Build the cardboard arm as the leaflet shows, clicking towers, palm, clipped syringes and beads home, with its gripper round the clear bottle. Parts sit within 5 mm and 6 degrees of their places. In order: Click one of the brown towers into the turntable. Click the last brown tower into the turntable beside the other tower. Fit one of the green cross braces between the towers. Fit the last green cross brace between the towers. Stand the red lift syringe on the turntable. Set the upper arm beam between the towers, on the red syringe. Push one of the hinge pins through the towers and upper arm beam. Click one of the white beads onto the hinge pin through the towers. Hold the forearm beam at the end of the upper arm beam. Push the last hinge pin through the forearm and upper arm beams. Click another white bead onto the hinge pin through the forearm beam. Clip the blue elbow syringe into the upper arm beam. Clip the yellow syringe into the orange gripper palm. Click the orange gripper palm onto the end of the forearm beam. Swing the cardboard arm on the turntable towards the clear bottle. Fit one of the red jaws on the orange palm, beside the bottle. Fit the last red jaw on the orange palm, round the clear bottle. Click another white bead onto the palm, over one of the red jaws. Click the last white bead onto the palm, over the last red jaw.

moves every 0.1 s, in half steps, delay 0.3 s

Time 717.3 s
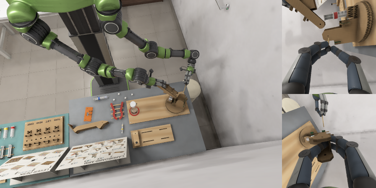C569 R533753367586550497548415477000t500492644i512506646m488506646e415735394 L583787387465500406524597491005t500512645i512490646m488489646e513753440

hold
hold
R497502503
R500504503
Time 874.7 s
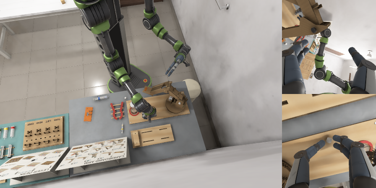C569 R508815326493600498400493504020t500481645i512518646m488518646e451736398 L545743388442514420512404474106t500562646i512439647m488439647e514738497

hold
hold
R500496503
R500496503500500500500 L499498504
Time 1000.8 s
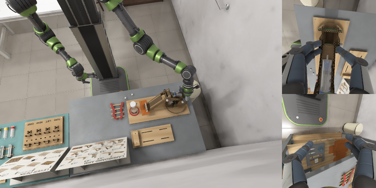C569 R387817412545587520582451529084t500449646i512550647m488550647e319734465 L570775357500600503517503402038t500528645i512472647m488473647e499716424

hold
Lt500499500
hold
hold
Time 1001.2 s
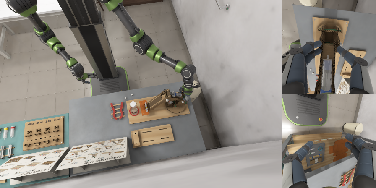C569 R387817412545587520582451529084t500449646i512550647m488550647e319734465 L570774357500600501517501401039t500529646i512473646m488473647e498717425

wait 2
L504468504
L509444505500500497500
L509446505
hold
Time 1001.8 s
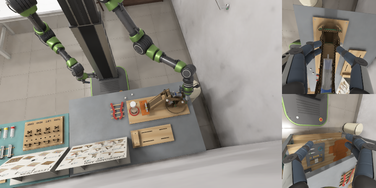C569 R387817412545587520582451529084t500449646i512550647m488550647e319734465 L571773357500600501517501401038t500528646i512473646m488473647e498717425

L499488501
hold
hold
hold
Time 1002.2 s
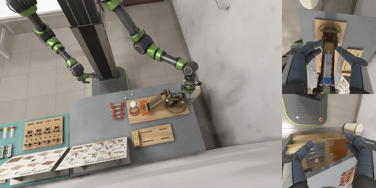C569 R387817412545587520582451529084t500449646i512550647m488550647e319734465 L572767357501600501517501401038t500528646i512473646m488473647e499717425

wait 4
Lt500502500i500498501m500497500
Lt500514503i500486503m500486503
Lt500527503i500470503m500471503
Lt500540500i500464501m500460500
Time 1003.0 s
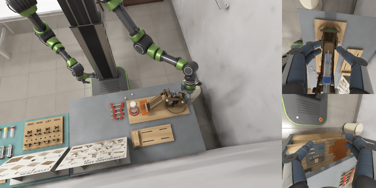C569 R387817412545587520582451529084t500449646i512550647m488550647e319734465 L572767357501600501517501401039t500529646i512473647m488473647e499717425

Li500467497
Lt500521496i500479496m500480496
hold
Li500496499
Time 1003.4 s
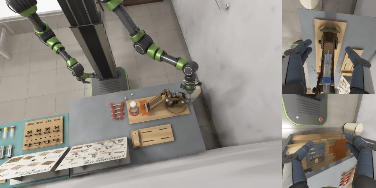C569 R387817412545587520582451529084t500449646i512550647m488550647e319734465 L572767357501600501517501401113t500566648i512436649m488435649e499717425

hold
L488488492506512497500t500492500i500509500m500508500
L473472473514532491500t500488500i500512500m500512500
L460460455521550486500t500489500i500511500m500511500
L451456444526562483500t500490499i500510499m500510499
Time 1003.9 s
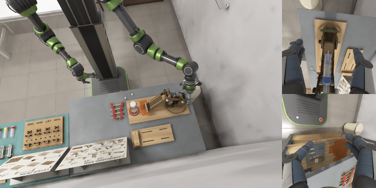C569 R387817412545587520582451529084t500449646i512550647m488550647e319734465 L572767357501600501517501401126t500575646i512426647m488427647e499716425

L445458439526566480500t500489500i500511500m500511500
L443462438524568479500t500489500i500511500m500511500
L440466435522568479500t500488500i500512500m500512500
L440470435520568481500t500489497i500512496m500511496
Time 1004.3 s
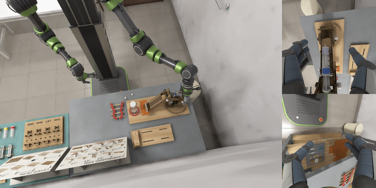C569 R387817412545587520582451529084t500449646i512550647m488550647e319734465 L566761350511599512489513402100t500560646i512442647m488442647e497713417

L436476434519568482500t500489492i500512492m500512491
L433482434517568481500t500487486i500513485m500513485
L430486434516568479500t500488487i500511488m500511488
L429490435515568481500t500489491i500510492m500510492
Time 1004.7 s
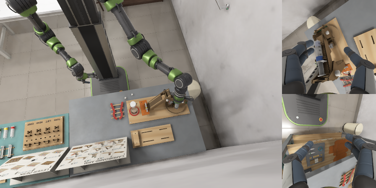C569 R387817412545587520582451529084t500449646i512550647m488550647e319734465 L557755339529594517454529416071t500545644i512457645m488457645e493710408

L426494438515570481500t500489496i500510497m500510497
L425500440512570481500t500499498i500500499m500500499
L422504443512570481500t500496498i500503499m500503499
L422508446512570481500t500499500i500501500m500501500
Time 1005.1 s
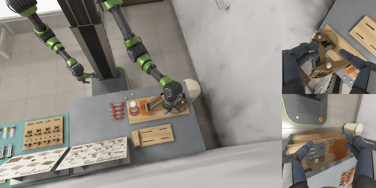C569 R387817412545587520582451529084t500449646i512550647m488550647e319734465 L546753327545588510429543444042t500530630i512471631m488472631e486709402

L420512449513570482500t500496499i500504499m500504499
L418516453512570484500t500494499i500505499m500504499
L417520457512570484500t500498501i500503501m500503501
L416524462512572484500t500499500i500501500m500501500
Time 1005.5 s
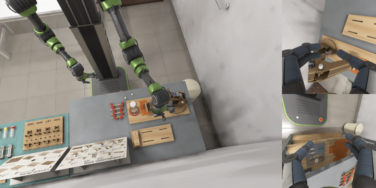C569 R387817412545587520582451529084t500449646i512550647m488550647e319734465 L533754316557582495419555480034t500526629i512475630m488475630e478710400

L413526467512572484500t500497499i500503499m500503499
L412528472512570484500t500500501i500500501m500500501
L411532479513570485500t500501501i500500501m500500501
L410534483513570485500m500499501
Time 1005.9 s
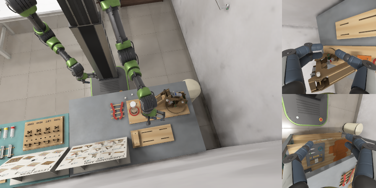C569 R387817412545587520582451529084t500449646i512550647m488550647e319734465 L520758308558578477424563518028t500523629i512478630m488478630e470713399

L410536489515572487500
L411538494515572487500
L411538500515572487500
L411540506515570487500
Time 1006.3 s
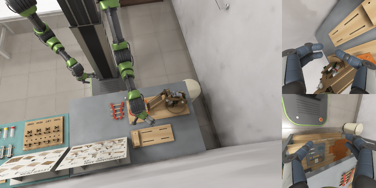C569 R387817412545587520582451529084t500449646i512550647m488550647e319734465 L504764303552575459445566551027t500523629i512478631m488478631e463717401

L410538510516570488500
L410540516516570488500
L410538521518570489500
L409542528519570488500
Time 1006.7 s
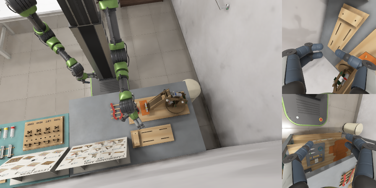C569 R387817412545587520582450529084t500449646i512550647m488550647e319734465 L489771303538576447477563574028t500523629i512478631m488478631e457720405

L414540532519570488500
L415540537519570488500
L418540542519570488500
L423540546521570486500
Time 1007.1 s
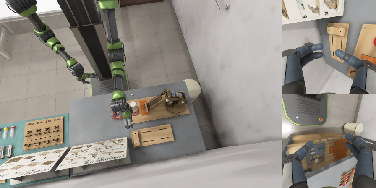C569 R387817412545587520582450529084t500449646i512550647m488550647e319734465 L473778306520580444515555583028t500523629i512478631m488478631e452724410

L427540550522570488500
L430538553522570488500
L438540557522568488500
L443540559522568488500
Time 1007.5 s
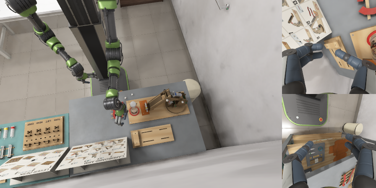C569 R387817412545587520582450529084t500449646i512550647m488550647e319734465 L461784312505585447547544576028t500523629i512478631m488478631e449727414

L452542562523568486500
L463544564523568486500
L475546566525568485500
L489550568525568485500
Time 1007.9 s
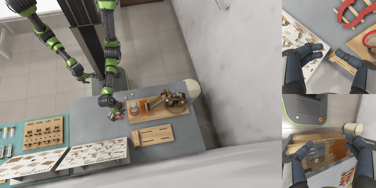C569 R387817412545587520582450529084t500449646i512550647m488550647e319734465 L448792322491592462581529552028t500523629i512478631m488478631e445730421

L506554570528566485500
L525558574529564483500
L537556569526556486500
L543550560522544488500
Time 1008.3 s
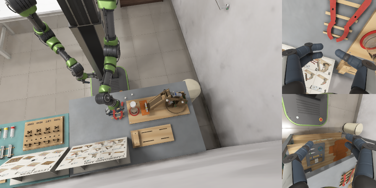C569 R387817412545587520582450529084t500449646i512550647m488550647e319734465 L444800334488597480597516518028t500523629i512478631m488478631e445733427

L537534542514530491500
L522520526
L510508512503506497500
hold
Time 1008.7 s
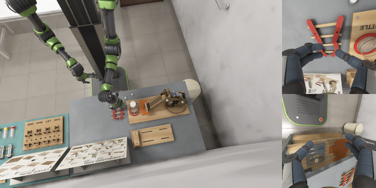C569 R387817412545587520582450529084t500449646i512550647m488550647e319734465 L450810345493600498599507489028t500523629i512478631m488478631e446735432

hold
hold
hold
hold
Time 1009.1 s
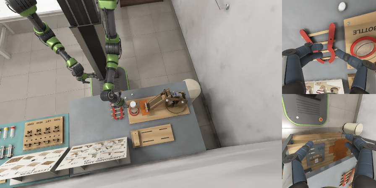C569 R387817412545587520582450529084t500449646i512550647m488550647e319734465 L452812347494600501599506485028t500523629i512478631m488478631e446735433

L501500501
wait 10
L502530504
L505558507
L505566507
L502552504499500501500
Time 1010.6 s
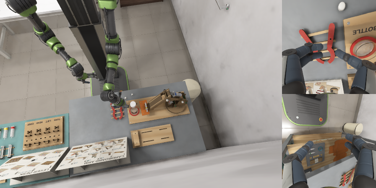C569 R387817412545587520582450529084t500449646i512550647m488550647e319734465 L452813347494600501599506485028t500523629i512478631m488478631e446735433

L500530503
hold
hold
hold
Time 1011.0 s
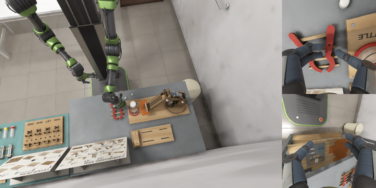C569 R387817412545587520582450529084t500449646i512550647m488550647e319734465 L452822348494600501599506485028t500523629i512478631m488478631e446734430

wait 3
Lt500495500i500505500m500505500
hold
Lt500495500i500505500m500505500
Lt500495500i500506500m500505500
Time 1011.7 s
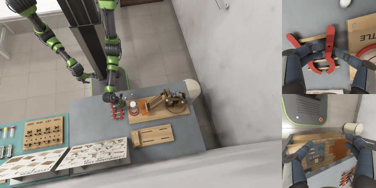C569 R387817412545587520582450529084t500449646i512550647m488550647e319734465 L452823348494600501599506485027t500523629i512479631m488478631e446734430

Lt500495500i500505500m500505500
Lt500495500i500506500m500505500
Lt500495500i500506500m500505500
Lt500500501i500501499m500502500
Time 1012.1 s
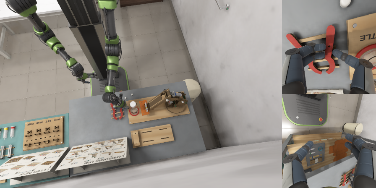C569 R387817412545587520582450529084t500449646i512550647m488550647e319734465 L452823348494600501599506485013t500515629i512486631m488485631e446734430

Lt500498499i500502498m500501499
Lt500497497i500503497m500502497
Lm500502498
Lt500497498i500504498m500504498
Lt500496499
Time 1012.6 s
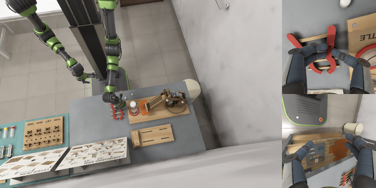C569 R387817412545587520582450529084t500449646i512550647m488550647e319734465 L452823348494600501599506485009t500513630i512488631m488487631e446734430

Li500505498
Lt500495498
hold
L500498503
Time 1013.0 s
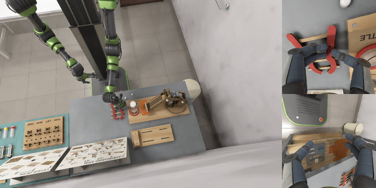C569 R387817412545587520582450529084t500449646i512550647m488550647e319734465 L452823348494600501599506485008t500513629i512488631m488488631e446734430

L499486501
L498472496499496501500
L495468479490480508500
L491472462482464511500
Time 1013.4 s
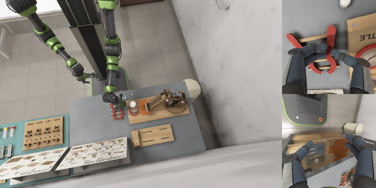C569 R387817412545587520582450529084t500449646i512550647m488550647e319734465 L452823348494600501599506485008t500513629i512488631m488488631e446734430

L489478450477454514500
L489480444475450515500
L492482444475448515500
L493482445475448515500
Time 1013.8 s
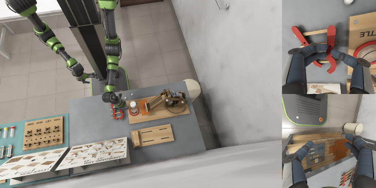C569 R387817412545587520582450529084t500449646i512550647m488550647e319734465 L451818343490599493599510497008t500513629i512488631m488488631e446734429

L497480446474448514500
L500480449474446514500
L503478449474446514500
L506478449474446514500
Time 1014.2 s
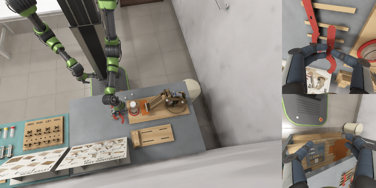C569 R387817412545587520582450529084t500449646i512550647m488550647e319734465 L450815333486596475595520525008t500513629i512488631m488488631e446732425

L509478451474448514500
L511478456475448515500
L512476457475448515500
L514476458475448515500
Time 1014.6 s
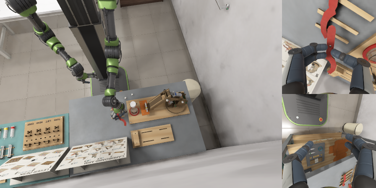C569 R387817412545587520582450529084t500449646i512550647m488550647e319734465 L450812324490590457581533549008t500513629i512488631m488488631e447731421

L517474461474446514500
L519474464475446515500
L521474468475446515500
L523474469477448514500
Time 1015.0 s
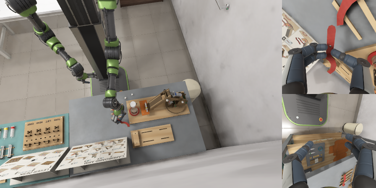C569 R387817412545587520582450529084t500449646i512550647m488550647e319734465 L453808315498581442559548565008t500513629i512488631m488488631e447729419

L524476473478448515500
L526474475478446515500
L527476479477446517500
L529474480477446517500
